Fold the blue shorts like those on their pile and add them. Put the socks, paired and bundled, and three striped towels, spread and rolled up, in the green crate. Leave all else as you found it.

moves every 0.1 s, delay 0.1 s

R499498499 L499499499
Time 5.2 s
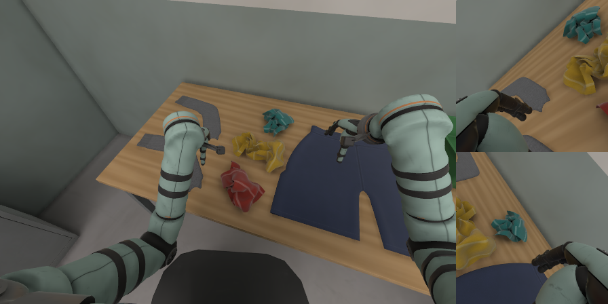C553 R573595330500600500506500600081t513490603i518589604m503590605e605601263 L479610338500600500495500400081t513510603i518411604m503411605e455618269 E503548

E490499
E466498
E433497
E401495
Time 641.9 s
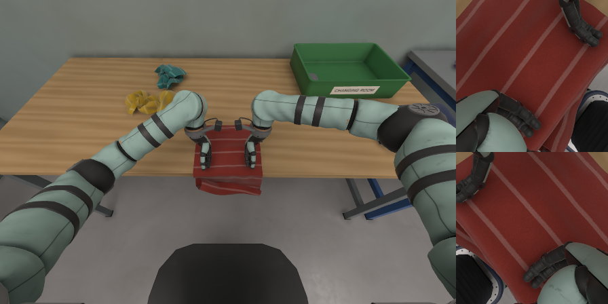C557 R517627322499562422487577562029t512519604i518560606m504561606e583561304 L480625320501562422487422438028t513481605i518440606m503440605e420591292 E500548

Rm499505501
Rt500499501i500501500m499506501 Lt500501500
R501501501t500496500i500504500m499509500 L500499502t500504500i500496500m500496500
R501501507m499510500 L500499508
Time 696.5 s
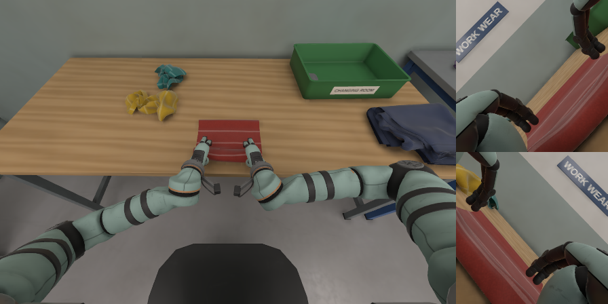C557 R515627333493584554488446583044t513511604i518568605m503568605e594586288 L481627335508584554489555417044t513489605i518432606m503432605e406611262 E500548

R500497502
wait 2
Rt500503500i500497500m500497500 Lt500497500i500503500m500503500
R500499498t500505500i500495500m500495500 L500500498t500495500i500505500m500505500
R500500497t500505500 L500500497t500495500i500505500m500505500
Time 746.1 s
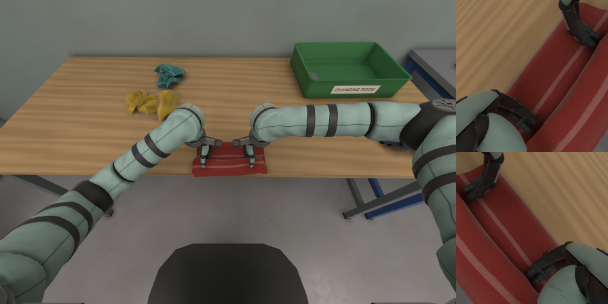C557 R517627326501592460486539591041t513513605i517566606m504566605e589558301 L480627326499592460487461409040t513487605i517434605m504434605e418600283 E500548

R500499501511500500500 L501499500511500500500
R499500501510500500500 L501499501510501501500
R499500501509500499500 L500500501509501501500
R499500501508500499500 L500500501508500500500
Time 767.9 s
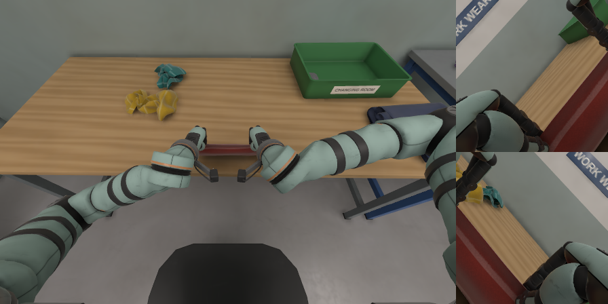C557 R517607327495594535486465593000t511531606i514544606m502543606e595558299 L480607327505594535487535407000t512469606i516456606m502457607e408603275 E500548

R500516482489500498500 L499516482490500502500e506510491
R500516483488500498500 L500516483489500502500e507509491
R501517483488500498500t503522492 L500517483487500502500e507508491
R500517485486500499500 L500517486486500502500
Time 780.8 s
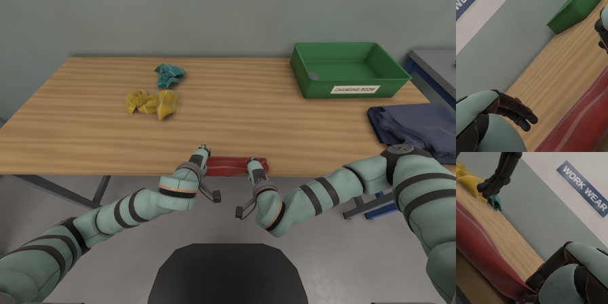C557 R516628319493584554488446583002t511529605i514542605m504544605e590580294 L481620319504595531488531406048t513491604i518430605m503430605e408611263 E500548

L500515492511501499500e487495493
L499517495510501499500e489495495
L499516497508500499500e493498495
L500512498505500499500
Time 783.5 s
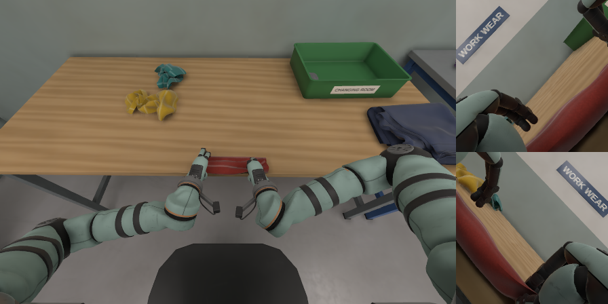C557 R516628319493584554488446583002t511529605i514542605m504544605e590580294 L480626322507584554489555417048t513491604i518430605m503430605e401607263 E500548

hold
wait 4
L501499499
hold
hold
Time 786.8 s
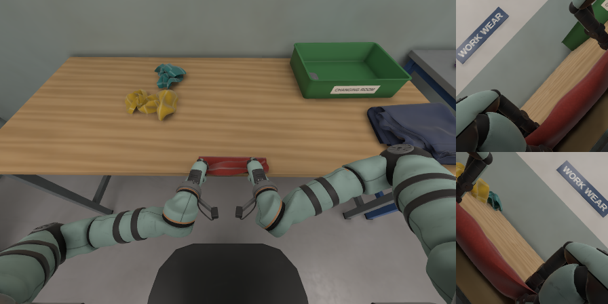C557 R516628319493584554488446583002t511529605i514542605m504544605e590580294 L480628319508584554488554417006t513477605i518458605m503458606e400608260 E500548

Lt501479494i498511496m501505497
Lt501478493i498511495
hold
Li500512495
hold
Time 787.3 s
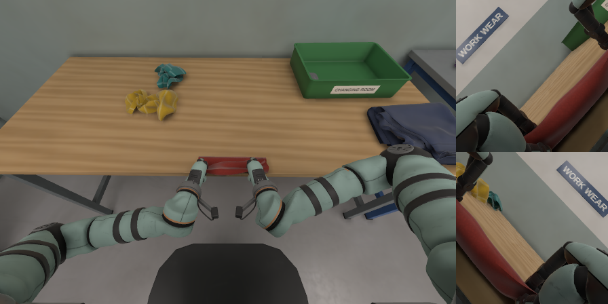C557 R516628319493584554488446583002t511529605i514542605m504544605e590580294 L480628319508584554488554417003t513473605i515457605m504457606e400608260 E500548

hold
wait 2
R501495500496501500500 L500495500496500500500
R501491502492501499500 L501491502492500501500
R501490503488500498500 L501490504488499502500
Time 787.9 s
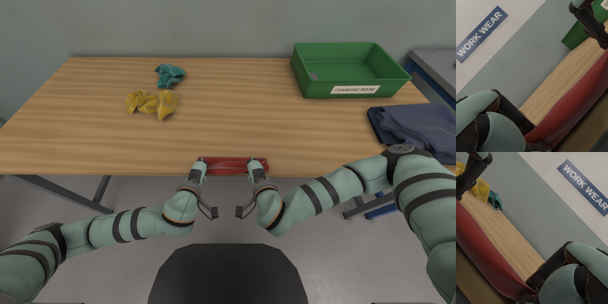C557 R516627319493585552488448584002t511529605i514542605m504544605e591579294 L480627319508585552488552416003t513473605i514457605m504457606e400608260 E500548

R501490504485500498500e503474509 L500490505485499502500e509499513
R501491505484500498500e501471510 L500491506484500502500
R500493505484500498500e501473509 L500493506483500502500
R500495506483500498500 L500495506483500502500
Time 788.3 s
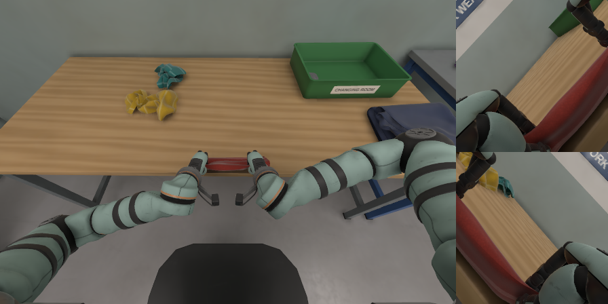C557 R517624320496594533487467593002t511529605i514542605m504544605e592569297 L480624320505594533487533407003t513473605i514457605m504457606e404608265 E500548

R500496507483500498500 L500496506484500503500
R500496507483500498500 L500496506484500503500
R500497506484500498500 L500497506483500502500
R500498507484500499500 L500498507483500501500e512494516
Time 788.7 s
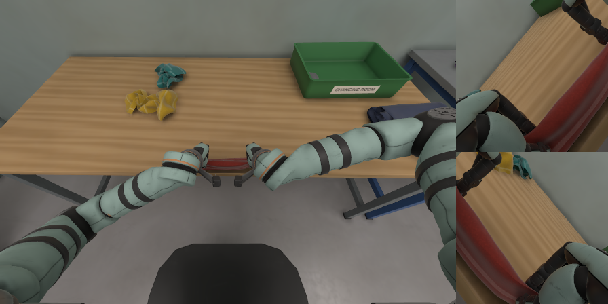C557 R516624322498599511487489598002t511529605i514542605m504544605e592560300 L480623322502599511486511402003t513473605i514457605m504457606e411608270 E500548

R500499508483500499500 L500499508484500500500
R500499508483500500500 L500499508484500500500
R500499508484500500500 L500500508483500501500
R501500508484500500500 L500500508483499501500
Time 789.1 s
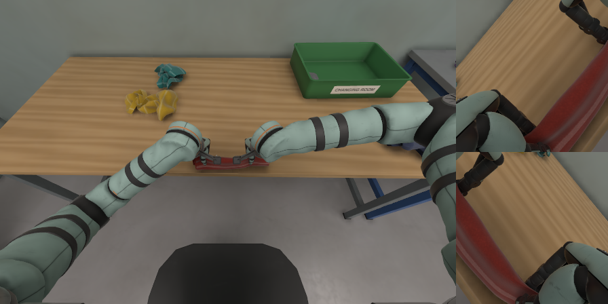C557 R516624325500598482487518598002t511529605i514542605m504544605e591554301 L480624325501598482486482403003t513473605i514457605m504457606e416605277 E500548

R501500508483500500500 L500500508484499500500
R500501508483500499500 L499500507484500500500
R500501507484500500500 L499501507484500500500
R500502507484500500500 L499502507484500500500
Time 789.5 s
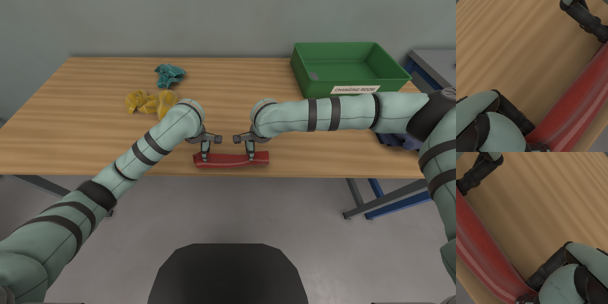C557 R516624328500591457487542590002t511529605i514542605m504544605e587553303 L480624328500590457487458410003t513473605i514457605m504457606e420600285 E500548

R500503507484500500500 L500503506484500499500
R500504507484500500500 L500504506484500499500
R501504506484500500500 L500504506484500500500
R501503504488500501500 L500502505488500500500e514492509
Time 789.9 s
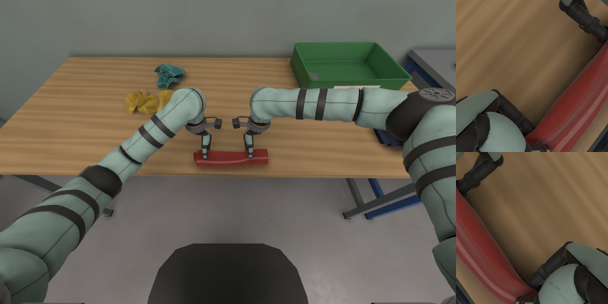C557 R516626331500577436487563576002t511529605i514542605m504543605e582555305 L480626331500577436486437424003t513473605i514457605m504457606e424594291 E500548

R500502502492500501500 L499501503492500500500
R500501500496500500500
hold
hold
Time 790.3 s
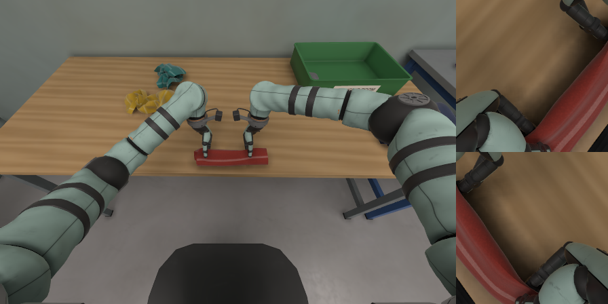C557 R516627332499567426486573567001t511529605i514542605m504543605e577558306 L480627332500567426486426434003t513473605i514457605m504457606e428591294 E500548

hold
hold
R502497498507500499500t503517494i502488495 L500497497507500500500
R502495497514500499500t503509497i503496499m500503500 L499495495514500500500t501489496i503505498m500498499
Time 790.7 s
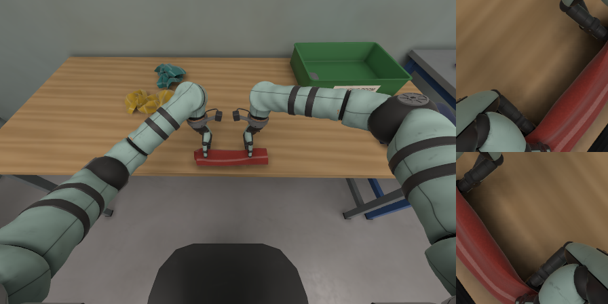C557 R516627332500568427487572568001t511529605i514542605m504543605e577558306 L480627332500568427486428432003t513473605i514457605m504457606e428591294 E500548

R501496497516500500500t502494499i502510501m500515501 L499495497516500501500t500505499i503490501m500486500
R501497499516500500500t501484500i502525501m500522501 L500497499515500501500t500515499i502478500m500476500
R500498501515499500500t500481500i501524500 L501498501514500500500t499518500i501479500m500479500e499513489
R499498502514499500500t500485500i501520499m500513500 L501498502514500500500i501482499
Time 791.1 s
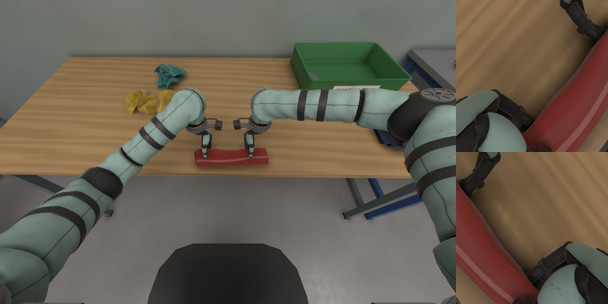C557 R517626333500584445487554583024t513520605i517555606m504559606e583554304 L480626333500584445487446417024t513480604i517444606m503441606e424596290 E500548

R499497501513500500500t500494500i501508499 L500498502513500501500t500506500i501492499
R499497501512500499500 L500498501512501501500
R499498501511500499500 L500498501512501500500
R499499501511500500500e501498500 L500499501511500500500
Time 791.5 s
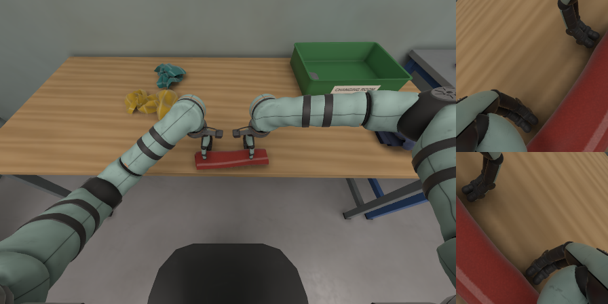C557 R517626334501593463487537592045t513511605i518568605m503568606e586553303 L480626334499593463487463408044t513489604i518432605m503432606e422600285 E500548

R499499502510499500500 L500499501509500501500
R500499502509499499500 L501499502509500501500
R500500502508500499500 L501499502509500500500
R499500502508500500500 L501499502508500500500
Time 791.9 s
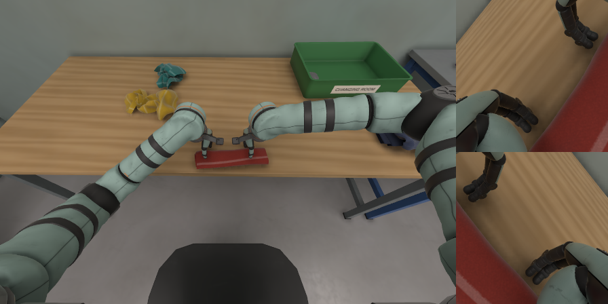C557 R517626336502597475486525596045t513511605i518568605m503568606e587553303 L480626336498597475487475404044t513489604i518432605m503432606e421602282 E500548

R499499502507500500500 L501500502507500500500
R499499502506500500500 L500500502505500500500
R500500502 L500500502503500500500
hold
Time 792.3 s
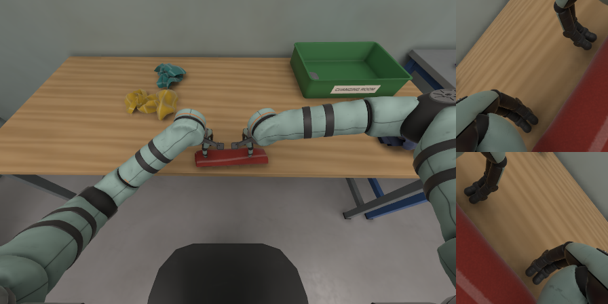C557 R516627338502599486486514598045t513511605i518568605m503568606e587554303 L480627338498599486487485402044t513489604i518432605m503432606e420604281 E500548

R500499499
hold
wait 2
R500493500502500500500t500498500i500502500m500502500 L500493501502500500500
R499486502503500500500t500492500i500508500m500508500 L500487502503500500500
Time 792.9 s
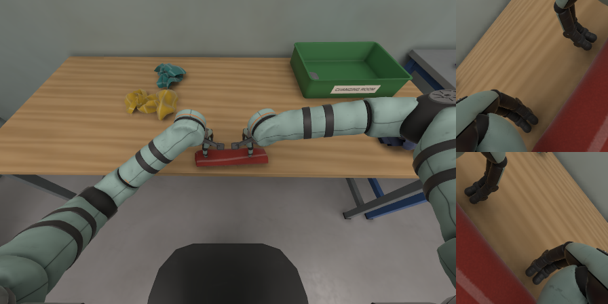C557 R516627338502599487487514598045t513511605i518568605m503568606e587554303 L481627338498599486487486402044t513489604i518432605m503432606e420604281 E500548

R497482503505500501500t500487500i500513500m500513500 L500481503505500499500
R495481502506501501500t500485500i499514500m500515500 L499476502508500499500
R492484499505503501500 L494475499508500499500
R489489496504504501500 L488477496508499499500
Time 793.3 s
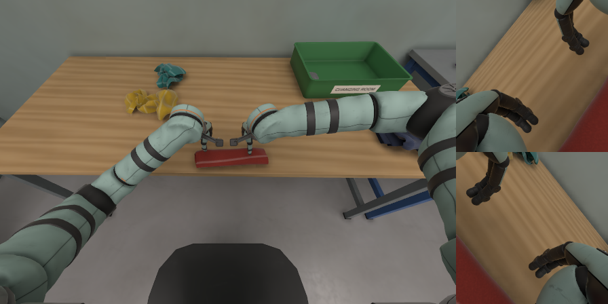C557 R515620340501600494488506599073t512497605i518582606m503582606e587551303 L480618339499600496487496401044t513489604i518432605m503432606e419602282 E500548

R489493495504504500500i500501500 L483480494508498499500
R489495494503503500500 L480483493507498499500
R488496493502503500500 L479487492505499500500
R488497492502503500500 L478489491505499500500
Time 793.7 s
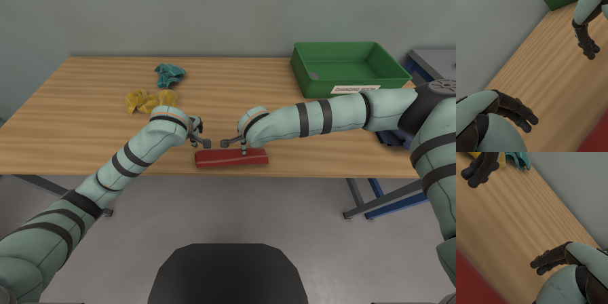C557 R510617338500600499493501600079t512494605i518585605m503585606e583551305 L472611338501600507489507401044t513489604i518432605m503432606e413602279 E500548

R489498491502503500500 L477491489504499500500
R489498491502503500500 L476493489504499500500
R489498490502502500500 L476495489504499500500
R490498490502502500500 L478496488504499500500
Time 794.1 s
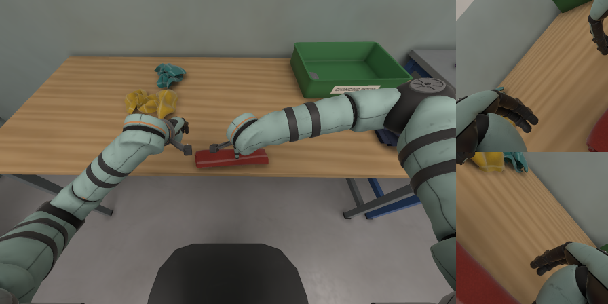C557 R505617335500600502498498600079t512494605i518585606m503585606e578551307 L462607334501599514490514401044t513489604i518432605m503432606e404602272 E500548

R493498492 L483496490
R495499494501501500500 L488497493501500500500
R498499496 L495498496501500500500
L499499498
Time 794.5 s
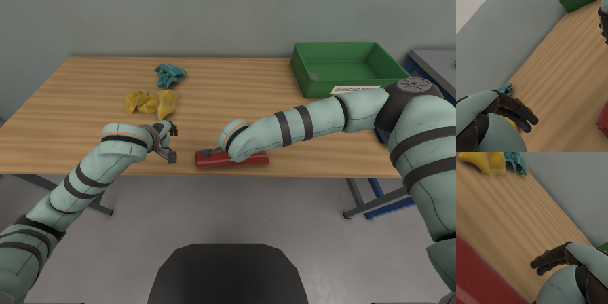C557 R502617332500600504500496600079t512494605i518585606m503585606e574552308 L455607330502598517491517402044t513489604i518432605m503432606e396601266 E500548

hold
hold
R498501498499499500500
R496505497
R495509497499498500500
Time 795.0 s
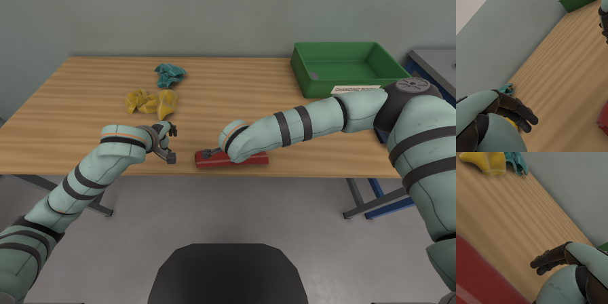C557 R501617332500600503499497600079t512494605i518585606m503585606e573552308 L455607330501598518491518402044t513489604i518432605m503432606e396601265 E500548

R495511497498497500500
R496512497498497501500
R497513498499497501500
R499514499
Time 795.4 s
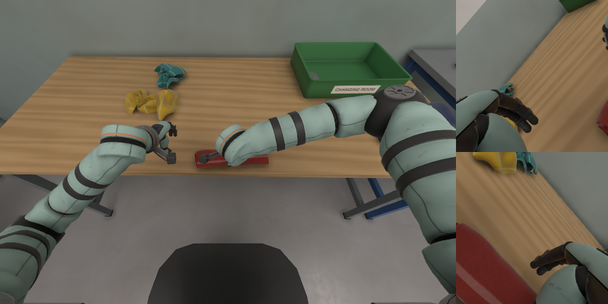C557 R499622331500600500496500600079t512494605i518585606m503585606e572556308 L455607330501598517491518402044t513489604i518432605m503432606e396601265 E500548

R500513499
R500510499500500500500
R500506499e497502500
R500503498
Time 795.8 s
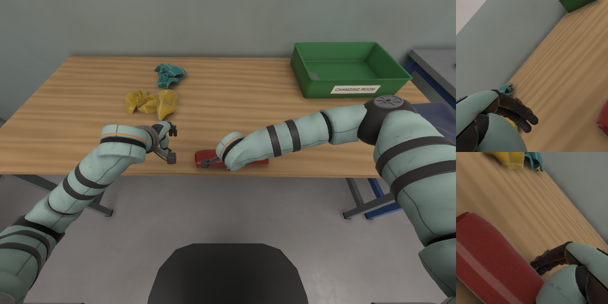C557 R498629331500600500494500600079t512494605i518585606m503585606e571560307 L455607330501598517491518402044t513489604i518432605m503432606e396601265 E500548

hold
hold
hold
R501498500
Rt500502500i500498500m500498500
